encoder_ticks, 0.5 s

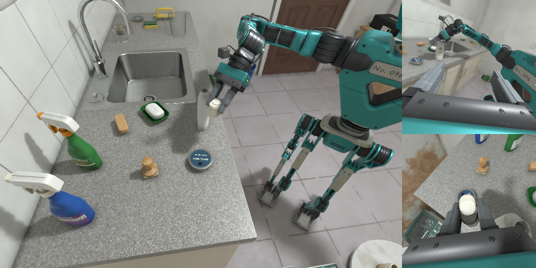R joints 103 86 -89 116 -111 64 38, 500 -408 183, 72 -5 -69, -7 -100 0, 34. L joints 46 29 -16 110 -56 79 -30, 372 61 286, -24 -97 -7, -96 24 12, 94. Torso joints 197. Camera 911 -161 587, -54 -39 -75, -60 80 1
3216,3022,1034,3363,790,2774,2481,34,2569,2377,1870,3295,1408,2944,1705,94,197

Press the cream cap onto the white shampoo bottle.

3324,3190,1069,3433,1063,2824,2152,0,2569,2377,1869,3295,1407,2944,1705,94,197
